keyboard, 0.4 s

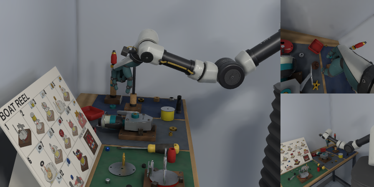R -55 399 1292, 0 100 0, -78 0 63, 26, tips 15 18 124, 15 75 125, 6 44 74, -10 41 65, -22 39 59. Base. Camera 1334, 1 31 95, 100 -4 0

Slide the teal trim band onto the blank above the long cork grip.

> x1 B 73 -16 -4.4
